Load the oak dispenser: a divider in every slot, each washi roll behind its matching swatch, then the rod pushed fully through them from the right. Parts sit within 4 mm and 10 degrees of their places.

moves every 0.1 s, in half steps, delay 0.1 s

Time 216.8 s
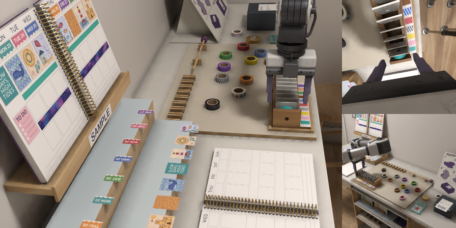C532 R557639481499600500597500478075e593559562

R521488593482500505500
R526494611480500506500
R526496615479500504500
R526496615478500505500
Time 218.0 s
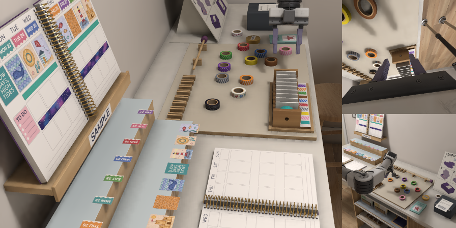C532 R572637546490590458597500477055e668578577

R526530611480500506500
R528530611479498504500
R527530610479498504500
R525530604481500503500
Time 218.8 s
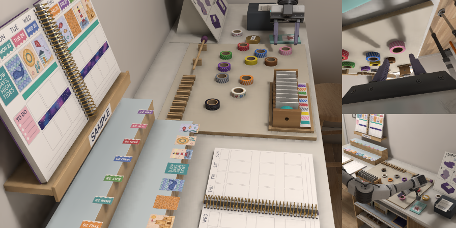C532 R582648588484574435597500477055e666592576

hold
hold
hold
hold
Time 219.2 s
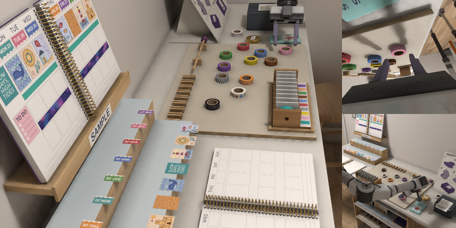C532 R582649589485574435597500477055e664593576

R500508500
R501516502
R503524501
R503528501
R503522501
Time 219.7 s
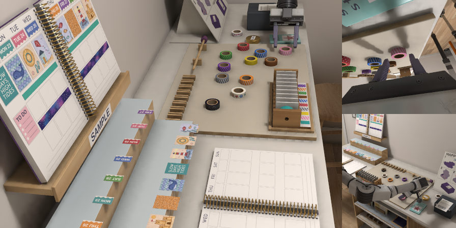C532 R582652590485574435597500477055e664594576

R501512502
hold
hold
R500500500501500502482
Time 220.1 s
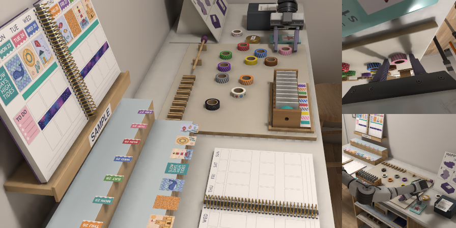C532 R583655590485574435597500477055e664596576

hold
hold
hold
hold
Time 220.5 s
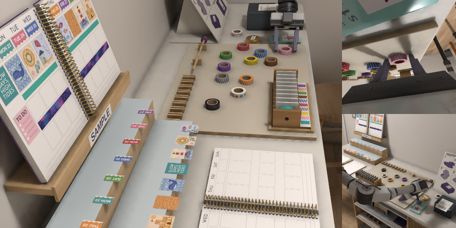C532 R583655590484575435597500477046e664596576

hold
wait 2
R499486498
R498472492502500499500
R492460466512500496500
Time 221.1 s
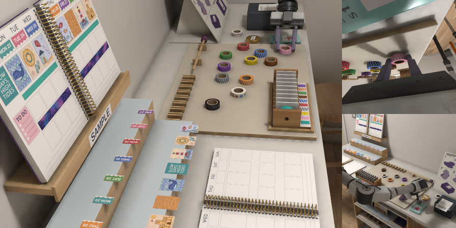C532 R583654590484575435597500477041e664595576

R484454434522500495500
R477454408530500493500
R475458396537500492500
R473460390538500491500
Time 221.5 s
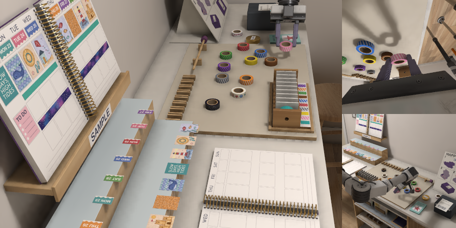C532 R579645575488585449597500477041e671588575

R474458388537500492500
R474458388536500491500
R474460389536500491500
R474466389537500492500
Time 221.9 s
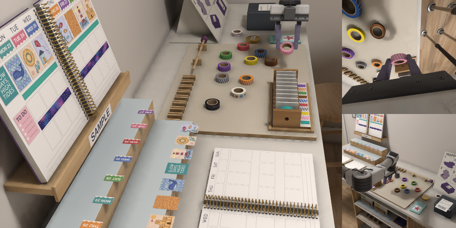C532 R574637551494597475597500477041e668573577

R474472388538500491500
R473484386537500490500
R473498386537500490500
R474504385538500491500
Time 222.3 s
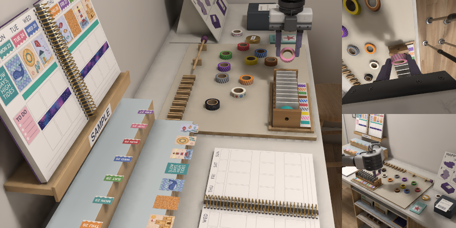C532 R568632528501600502598500478041e644556578

R473504383540500491500e293464434
R472504384540502491500e290480403
R472504384540502491500
R474504388537500490500
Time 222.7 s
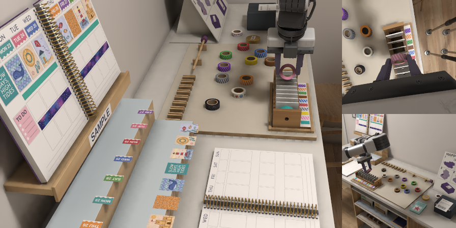C532 R562633504507595531597500477041e602548565

R477504399534498492500
R485508431522498495500
R493510465510500497500
R499506489502500499500
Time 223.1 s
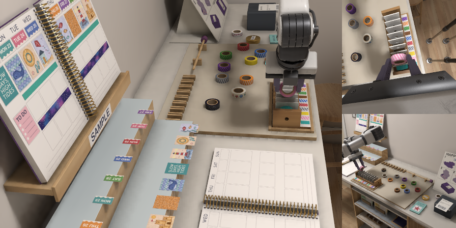C532 R558634486511586550597500478041e574549538

hold
hold
hold
hold
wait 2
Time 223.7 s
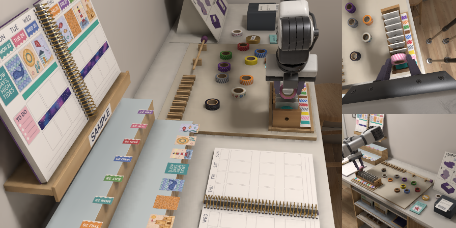C532 R558634485512586550597500478041e572550536

R501510506500500500508
R501520511
R501524506498500501500
R499520498494500501500
R498516492484500504500
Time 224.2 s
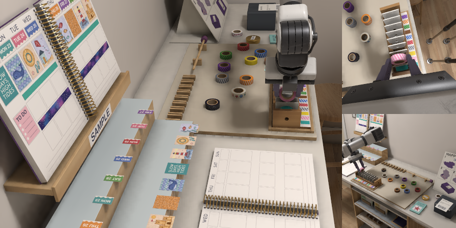C532 R558638486511586550597500478041e572551537

R498516492472500508500
R499510494464502509500
R499504494460502509500
R499502494460500509500
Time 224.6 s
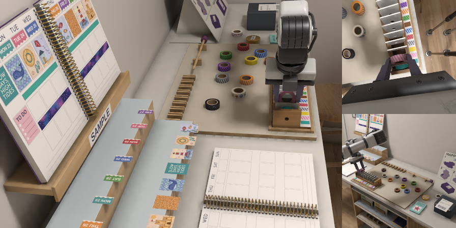C532 R558641485508594535597500477042e578554546

R500504496462500509500
R499506498470500507500
R499508498476500506500
hold
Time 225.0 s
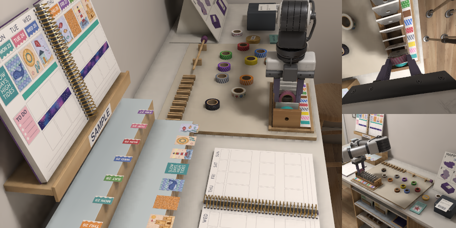C532 R558642485502600509597500477041e590559559

hold
hold
hold
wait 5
R501502502496500500500
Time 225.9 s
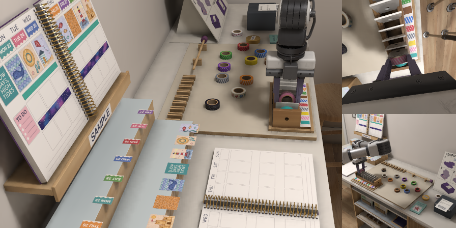C532 R558642485501600504597500477041e593560562

R502504504492500502500
R502510504
R501516502
R500526500
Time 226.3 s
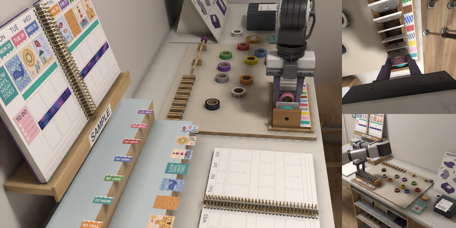C532 R558643485500600500597500477041e596562564

R500530500
R500522500
hold
hold
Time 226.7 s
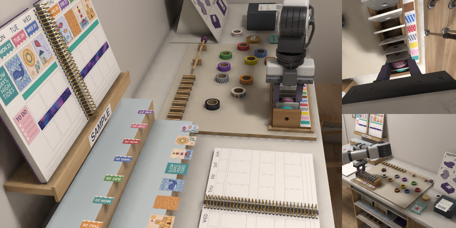C532 R558648485500600500597500478041e595564564

hold
R500500500500500500534
hold
hold
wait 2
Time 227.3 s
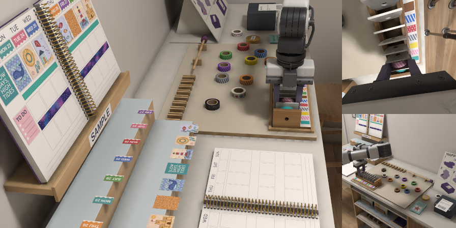C532 R558648485500600500597500478041e595564564

hold
hold
hold
hold
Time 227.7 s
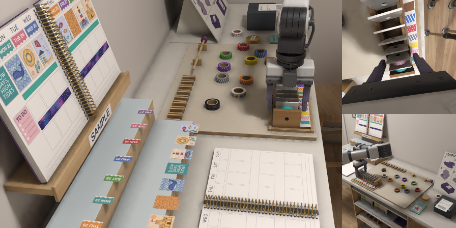C532 R558648485500600500597500478075e595564564

hold
hold
hold
R500468500
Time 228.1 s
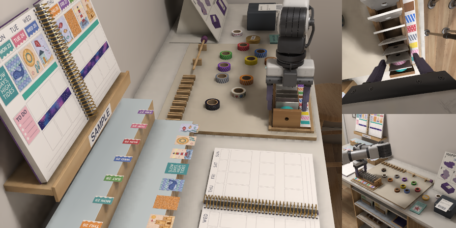C532 R558648485500600500597500478075e595564564

R499438503
R498440514496500502500
R497462533492500502500
R492478567486500503500e593514553
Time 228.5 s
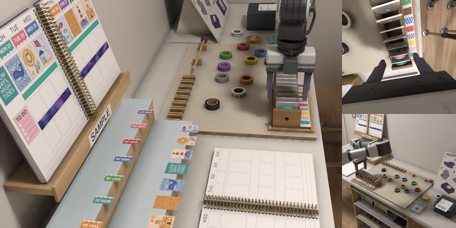C532 R558639486499600499597500478075e598559565

R491488599478500505500
R491494617474500507500
R490496620472500508500
R488496621471500506500
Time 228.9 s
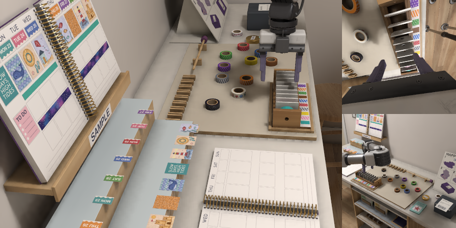C532 R556636505496599485597500478075e622564576

R488500621471500506480
R490508620474500507500
R489518618474500507500
R491526617474500507500
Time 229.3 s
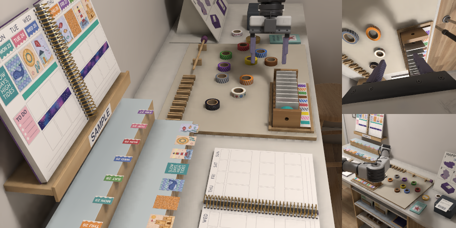C532 R554636530492593465597500477074e644575580

R491532617474500507500
R491536617476500506500
R489536614476500506500
R491534608476500506500
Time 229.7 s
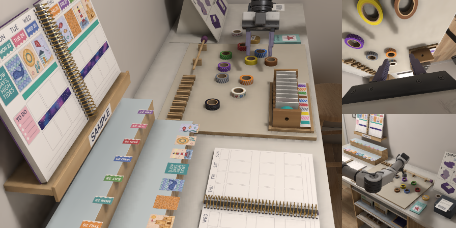C532 R552641555488584448597500477055e650587579

R491532597478500505500
R495526565486498503500
R496518531494498501500
R497510508
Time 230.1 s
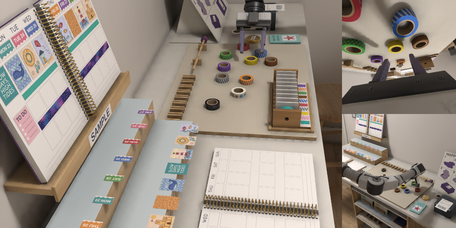C532 R551648575485575435597500477055e643595578

hold
hold
hold
hold
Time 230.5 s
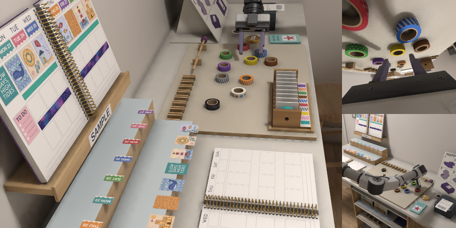C532 R550649576485574435597500477055e642595577

R500508500
R500518500
R500528500
R500530500
R500524500
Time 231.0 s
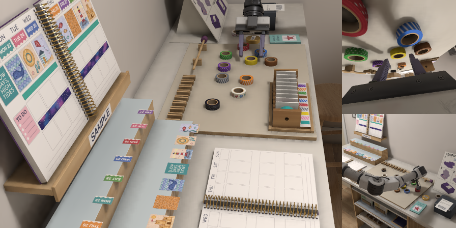C532 R550652576485574435597500477055e641597577

R500514500
hold
hold
R500502500500502500482
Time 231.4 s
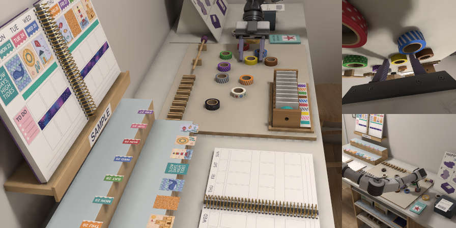C532 R551655576485574435597500477055e641598577

hold
hold
hold
hold
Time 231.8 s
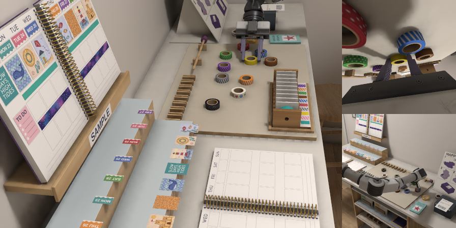C532 R551655576484574435597500477042e641598577

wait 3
R500488500
R501474493503500501500
R503458471512500498500
R505452444524500494500
